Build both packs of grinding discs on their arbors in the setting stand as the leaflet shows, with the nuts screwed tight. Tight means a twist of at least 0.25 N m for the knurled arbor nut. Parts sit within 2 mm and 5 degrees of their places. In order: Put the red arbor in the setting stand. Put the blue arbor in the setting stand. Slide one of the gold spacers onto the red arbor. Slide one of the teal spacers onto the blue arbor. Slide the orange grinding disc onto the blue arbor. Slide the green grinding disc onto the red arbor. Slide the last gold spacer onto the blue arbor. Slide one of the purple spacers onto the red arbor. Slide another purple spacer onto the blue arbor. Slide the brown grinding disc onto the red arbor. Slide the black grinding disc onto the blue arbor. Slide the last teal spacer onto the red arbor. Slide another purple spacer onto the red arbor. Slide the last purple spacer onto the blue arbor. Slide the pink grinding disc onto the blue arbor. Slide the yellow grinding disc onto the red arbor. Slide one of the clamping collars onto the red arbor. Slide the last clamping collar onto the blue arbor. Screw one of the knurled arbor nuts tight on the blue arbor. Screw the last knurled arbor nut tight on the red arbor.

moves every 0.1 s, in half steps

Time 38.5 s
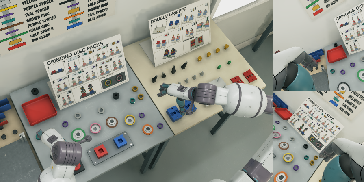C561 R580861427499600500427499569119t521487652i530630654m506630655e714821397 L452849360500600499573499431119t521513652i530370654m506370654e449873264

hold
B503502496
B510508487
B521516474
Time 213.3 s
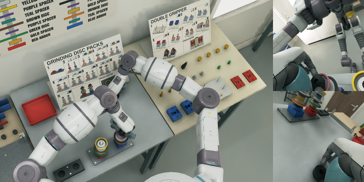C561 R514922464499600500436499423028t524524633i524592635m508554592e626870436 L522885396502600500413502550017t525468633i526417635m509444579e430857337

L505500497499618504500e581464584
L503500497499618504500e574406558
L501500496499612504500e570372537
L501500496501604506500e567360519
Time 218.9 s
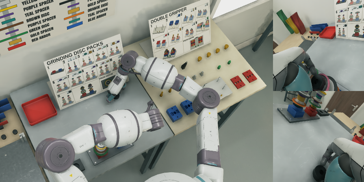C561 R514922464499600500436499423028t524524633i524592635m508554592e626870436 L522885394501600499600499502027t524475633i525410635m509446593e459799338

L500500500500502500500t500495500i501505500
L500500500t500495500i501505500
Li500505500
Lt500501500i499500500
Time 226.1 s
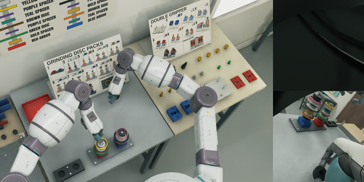C561 R514913459498600500453499412016t524532633i525583635m508554583e622867436 L487870387502600501432501573029t524476633i525408635m509446592e421832315

R489460447500462497500e467476502 L404484481500464500500e461512424
R487456443500462497500e466478501 L407482481499462502500e467504424
R488458439498462499500m500502498e466482501 L407486481499462502500e472506427
R487460437500460500500e466482501 L407488481499462502500e473508429
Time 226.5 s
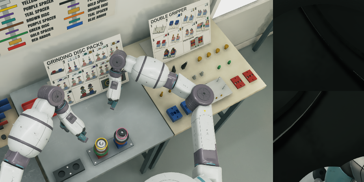C561 R512904446498600500482500402017t524532633i525583635m508555579e616863436 L465866382502600501413501549029t524476633i525408635m509446592e414834299

R485462436500460500500e464482499 L407492481499462502500e478508433
R484462435498462499500e463482498 L407492481499462502500e481508435
R485462433498462499500e460482498 L410494480500462500500e482508436
R486464435498462499500e460482498 L414496481502464501500e484510438
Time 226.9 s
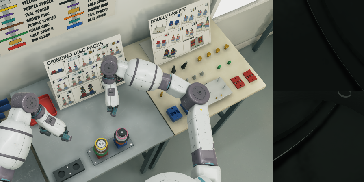C561 R509896433498600500510500400017t524532633i525583635m508556578e609859436 L446865378502600500403502524029t524476633i525408635m509446592e410836285

R486464432500462497500e458482497 L419500482500464503500e487508443
R488466433500462497500e458472494 L426506483499462502500e491508448
R486466432498460499500e461450491 L433512487499462502500
R486466435500462500500e461456491 L452520489500468500500
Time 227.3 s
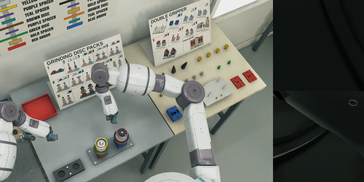C561 R506890419499600500537501407017t524532633i525583635m508556578e601853435 L431867375501600500400501497029t524476633i525408635m509446592e408838274

R485466433500462500500e460454488 L472522493502476501500
R486472435498462499500e457446486 L488516498
R486468435498462499500e460430480 L499502502502496501500
R488474436500462500500e460440480
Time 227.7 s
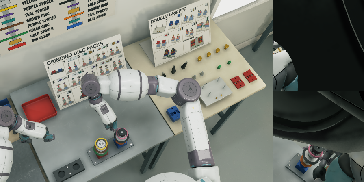C561 R503884405499600500561501421017t524532633i525583635m508556578e593841432 L429870374501600500401501489029t524476633i525408635m509446592e407840270

R487472437500462500500e460452480
R487474437500462500500e458446476 L500500500500500500500
R487480440500462500500e459448474
R487478443500462500500e459462477
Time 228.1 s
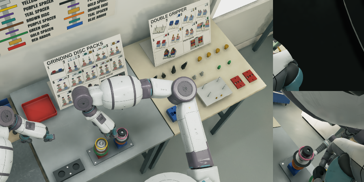C561 R501879394498600500578502438017t524532633i525583635m508556578e585830427 L428870374501600500401501489029t524476633i525408635m509446592e407840270

R489486444498462499500e458466476
R489490450500462500500e463456472
R491496457500464500500e468466476
R494506466500468500500e473488486
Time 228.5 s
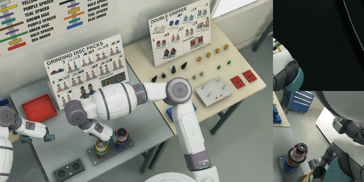C561 R499877382498600500593501464017t524532633i525583635m508556578e577823422 L429870374501600500401501489029t524476633i525408635m509446592e407840270

R497514479500472500500e479496491
R499512492500482500500e487498494
Re494500498
R500500500
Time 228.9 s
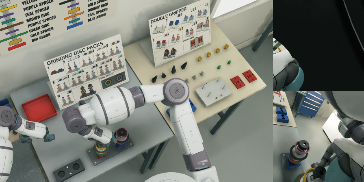C561 R498879380499600500597501475017t524532633i525583635m508556578e574823420 L428870374501600500401501489029t524476633i525408635m509446592e407840270

hold
hold
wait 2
L498498499
hold
